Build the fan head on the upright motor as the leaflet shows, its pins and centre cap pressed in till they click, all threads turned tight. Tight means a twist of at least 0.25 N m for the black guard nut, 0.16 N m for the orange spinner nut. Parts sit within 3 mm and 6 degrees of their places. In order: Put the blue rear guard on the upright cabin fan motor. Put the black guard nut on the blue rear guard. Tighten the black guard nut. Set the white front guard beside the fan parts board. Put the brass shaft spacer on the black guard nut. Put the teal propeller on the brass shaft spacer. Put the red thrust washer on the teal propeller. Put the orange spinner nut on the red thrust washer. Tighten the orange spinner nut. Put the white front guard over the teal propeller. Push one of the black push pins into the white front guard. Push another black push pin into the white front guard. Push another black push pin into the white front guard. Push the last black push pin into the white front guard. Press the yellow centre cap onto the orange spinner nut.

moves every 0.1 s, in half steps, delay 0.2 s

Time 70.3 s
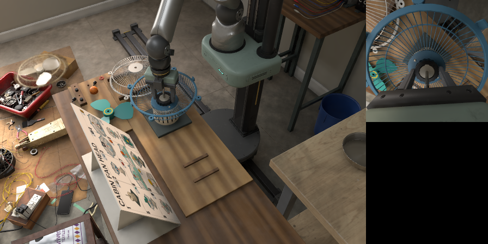C549 R471712465500600500596500471060e507595524

hold
hold
hold
R500500500500494500500
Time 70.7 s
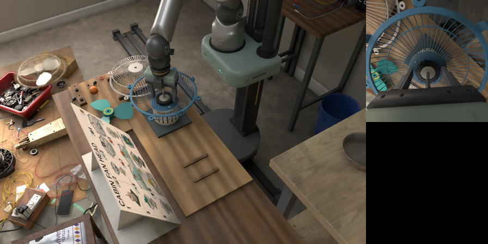C549 R471712466500600500596500471074e507595524

R500500500500470500500
R500500500500440500500
R501500498500414500500
R500500500500400500500
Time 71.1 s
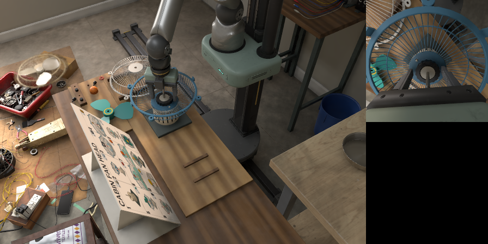C549 R471712466500600500599500487074e507595525

R500502500500392500500
R500502500500390500500e472506517
R500500500502392501500
R500498500502392501500
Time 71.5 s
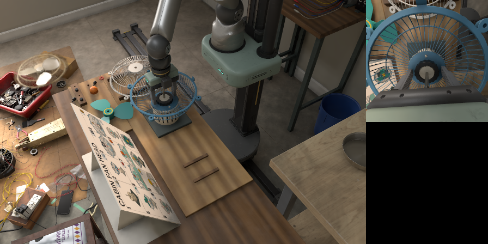C549 R471713466499600500574501567074e502596528

R500500500501390498500
R500502500501390498500
R500500500501392498500e468512519
R500500500500392500500
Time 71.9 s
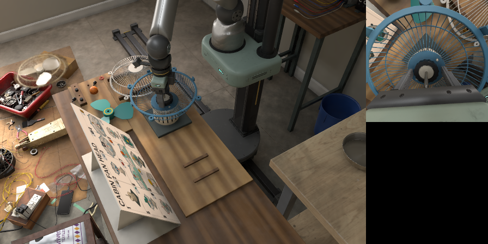C549 R471713466499600500500500600074e497597531

R497500501500392500500
R500500500500392500500
R501500498500390500500e462518521
R500502500503390499500
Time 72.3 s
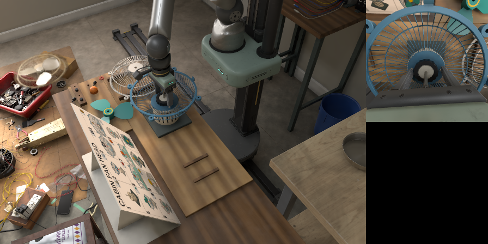C549 R471713465499600500427500568074e490600536

R500502500502392501500
R500500500500392500500e463524523
R500500500501392498500
R499500502501392498500
